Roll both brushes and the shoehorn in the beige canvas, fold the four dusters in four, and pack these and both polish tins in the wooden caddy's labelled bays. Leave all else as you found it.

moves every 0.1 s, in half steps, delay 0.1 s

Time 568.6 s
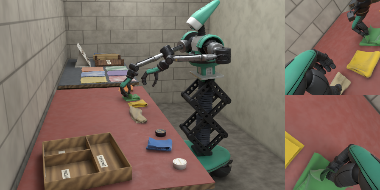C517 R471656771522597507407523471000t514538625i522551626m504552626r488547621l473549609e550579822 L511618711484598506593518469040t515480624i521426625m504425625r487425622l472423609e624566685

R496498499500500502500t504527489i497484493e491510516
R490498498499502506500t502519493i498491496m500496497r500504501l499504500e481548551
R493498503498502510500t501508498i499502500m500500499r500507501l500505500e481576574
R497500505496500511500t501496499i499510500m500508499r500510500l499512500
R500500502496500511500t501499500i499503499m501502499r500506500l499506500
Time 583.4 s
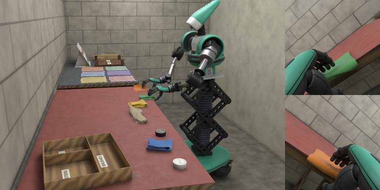C517 R509663848435575484427433483056t515512624i521582625m504582625r487582622l472585609e584599928 L520663787434575492574566510055t515488624i521418625m504418625r487418622l472415610e588612715

R483500494 L482500496
R482500496 L484500497
R484498497e489500496 L486498497
R488496498t500502500i500497500m500497500r500498500l500498500 L488496498t500497500i500502500m500502500r500502500l501502500
R492496498t501506500m500498500l500497500 L492496498t500493500i500503500l501503500
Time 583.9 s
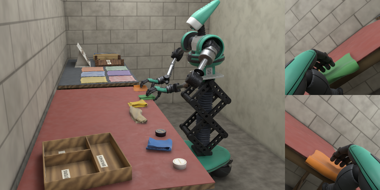C517 R504663847435574484428433483055t515512624i521582625m504582625r487582622l472585609e582600926 L516663786434575491574567510055t515488624i521418625m504418625r487418622l472415610e587611716

R498496500t500502500i500498500m500498500r500498500l500499500 L496496499t500498500i500502500l500501500
R502496500t500501500r500497500l500497500 L500496500t500498500i500501500r500503500l500504500
R504496501t500506499i500496500m500497499r500494500l500494500 L504496501t500492500i500505500m500503500r500505500l500505500
R504496501t500501500i500498500m500497500r500498500l500499500 L504496501t500496500m500505500l500503500
R504496501t500504500i500495500m500495500r500495500l500496500 L504496501t500497500i500505500m500505500r500505500l500503500
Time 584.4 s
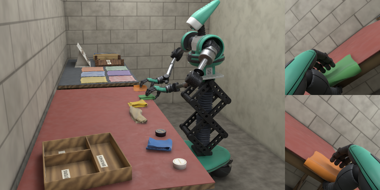C517 R504662847435574484427433483046t515518624i521578625m504578625r487576622l472578609e582599927 L515662786434575491574567510043t515481624i521423625m504422625r487423622l473421610e587611715

R504496501t500503500i500496500m500496500l501496500 L504496501t500499500i500504500m500505500l500503500
R504496501t500504500i500496500m500495500r500495500l501496500 L504498501t500498500i500502500m499500500r500505500l500506500
R504496501t500503500i500496500m500495500r500496500l500496500 L504498501t501490498i500505499m500502499r500504500l500505500
R506498501t500503500i500496500m500495500r500495500l500496500 L506496501t500497500i500504500m500505500r500505500l500502500
R506498501t500503500i500496500m500495500 L506496501t500498500i500504500m500505500l500504500
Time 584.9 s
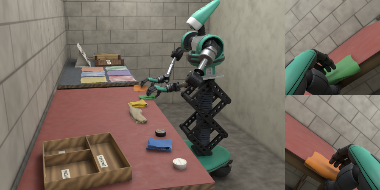C517 R505661847435574484427433483035t515522624i521572625m504571625r488571622l472574610e582599927 L516661787434575491574567510031t516474623i521430625m504427625r487430622l472427610e587611715

R504496501t500503500i500496500m500495500r500495500l500496500 L504496499t499500501i500503500m500504500r500505500l500504500
R504496501t500503500i500496500m500495500l500495500 L504496499i500504500m500505500l500505500
R504496501t500503500i500496500m500495500r500495500l500495500 L504496501t500497500i500504500r500505500l500505500
R504496501t500504500i500496500m500496500l500495500 L504498501t500497500i500504500m500504500
R504496501t500506500i500496500m500495500r500495500l500495500 L504498501t500496500i500504500m500505500r500504500l500505500
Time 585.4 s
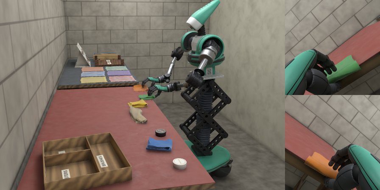C517 R506660848435574484427433483024t515526624i521566625m504563625r488564622l472567610e583598928 L517660787434575491574567510023t515473624i521435625m504435625r487437622l472434610e588611715

R504498501t500504500i500496500 L504496501i500504500e494494499
R504498501t499504500i500496500m500495500r500495500l500495500 L504496501t500497500i500504500m500505500r500505500l500505500
R504496501t499504500i500496500 L504496501t500496500i500504500m500505500
R504496501i500496500 L506498501i500504500
R504498501t500504500i500497500 Lt500496500
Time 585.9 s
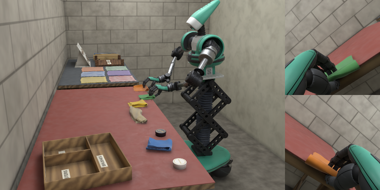C517 R507660848435574484427433483011t515533624i521560625m504557625r488557622l472560610e583597928 L518660787434575491574567510011t515468624i521441625m504442625r487442622l472440610e587610714

Rm500499500r500498500l500498500 Lt500496500
R500500500t501511497i500495498m500496499r500495500l500495500 Lt500493498i500503499m500502499r500505500l500505500
Rt502519493i500490496m500493497r500494500l500494500 Lt501486495i499508497m500505498r500506500l500506500
Rt502520492i499489496m500493497 Lt502480491i499512495m500507497l501506500
R502498500 L502500500t502482493
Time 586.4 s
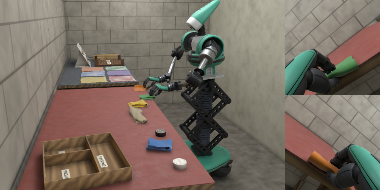C517 R508660848435574484427433483000t515540623i521555624m504555625r487553622l472554610e583597928 L519660787434575491574567510002t515461623i521444625m504445624r487447622l472445610e587610714

hold
Rm501494498r500498499l500499500
Ri500490496 Lt502482493i499512496r500501499
Rt502518492m501493497 Lm501506498
Ri500489496m500493497 Lr500502500l500501500
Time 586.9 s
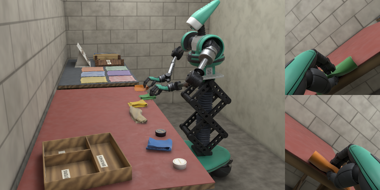C517 R508659848435574484428433483000t515540623i520555625m504554625r487551622l472552610e583597928 L519660787434575491574567509001t515461623i520444625m504445624r487449622l473447610e587610714

Rl501499500 Li500513495
Lt502481492m500507497
Rr500498500
hold
Rt502519492 Lr501502499l500501500
L500498500i498513495
R498496500 L500494500m500506498
R498490500 L498490500
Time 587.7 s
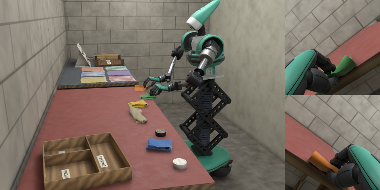C517 R508659848435574484428433483000t515540623i521555625m504554625r487550622l473551610e583597929 L519659787434575491574567509001t516461623i521444625m504446625r488450622l473449610e587610714

R496486499 L494484499r500501500
R494480499 L494480499t502480492m501506497
R492476498 L492476498i500514495r500501500
R492474500 L490474498
R492470498 L490472498
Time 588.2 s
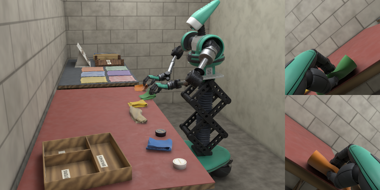C517 R506655848435575484427433483000t515540623i521555625m504553625r487550622l473551610e583594930 L517655787434575491574567509001t516461623i522445626m504446625r488451622l473449610e587608713

R492470498 L492470498m500507497r500502499l500501500
R492472498 L492470498
R490472498 L490472498e491486494
R489472496500498502500 L491472496t501479491r500501500
R489470494499496504500 L489470494500502502500
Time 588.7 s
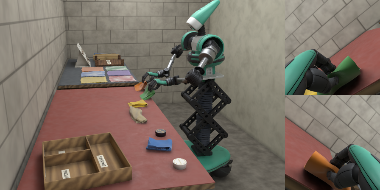C517 R504647847435574484428433483000t515540623i521555625m504553625r487550622l473551610e582591931 L515647786434575491574567509000t516461624i523445626m504447625r487452622l473450610e585605711

R489470494500496502500 L487468491
R487468491500496502500 L488466489500502502500
R486464487500496502500 L488466487500502502500
R486464487500496502500 L487466485500502502500
R486466487500496502500 L485466483502502502500e500476482
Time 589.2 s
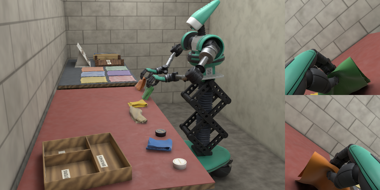C517 R500638845434573481430432481000t515540623i521555625m504553625r487550622l473551610e581589931 L511638783433574492573568508000t516461624i523445626m504447625r487452622l473450610e586601707

R484466487500496502500 L483468482502502502500e500474482
R484468487500496502500 L483468482500502502500
R483468484 L483466482
R481468482500500502500 L482468480500500502500
R478466479e480502490 L479466475
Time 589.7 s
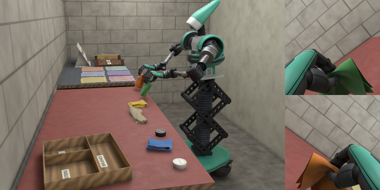C517 R495629841434572479431431479000t515540623i521555625m504553625r487550622l473551610e578589930 L507629778431573493572569507000t516461624i523445626m504447625r487452622l473450610e587595703

R476466477 L475466472
R475464474 L473464470500500502500
R475466472500500502500 L472466468
R475466472 L472466468
R475466474 L472468468
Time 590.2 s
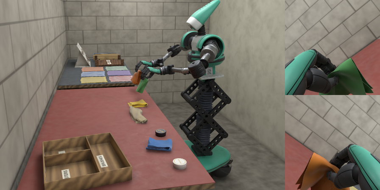C517 R488620834433571479432430479000t515540623i521555625m504553625r487550622l473551610e572591926 L499620771431572493571570507000t516461624i523445626m504447625r487452622l473450610e589588698

R476470477 L475470472500500502500
R480476480 L480476476
R485482485 L484480480
R490486490 L488486487
R495492493500500502500 L495492493e499488496
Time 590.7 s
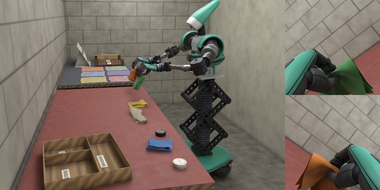C517 R483614828433571479432430479000t515540623i521555625m504553625r487550622l473551610e567593922 L493613764430571493571570507000t516461624i523445626m504447625r487452622l473450610e590585696

hold
R500498500 L500500500
L500500500
hold
hold
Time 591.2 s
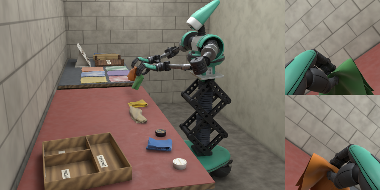C517 R482613828432570479433429479000t515540623i521555625m504553625r487550622l473551610e566593921 L493613763430571493571570507000t516461624i523445626m504447625r487452622l473450610e590584696

hold
hold
hold
hold
hold
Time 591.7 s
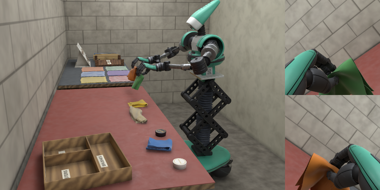C517 R482613828432570479433429479000t515540623i521555625m504553625r487550622l473551610e566593921 L493613763430571493571570507000t516461624i523445626m504447625r487452622l473450610e590584696

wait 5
L500498500
R502498500
R502496500e495502503 L500496500e499508496
Re493508505 Le497514495
Re491516504 Le497518493
Re491518504 Le495520493
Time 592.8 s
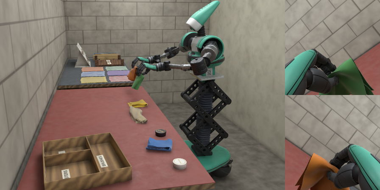C517 R483613828432570479433429479000t515540623i521555625m504553625r487550622l473551610e565595922 L493613763430571493571570507000t516461624i523445626m504447625r487452622l473450610e590586695

Re489522506 Le493524493
R500496500e489526506 L502494500e493526493
Re489528506 Le493528493
Re487526505 Le491528492
Re485528505 Le489530492
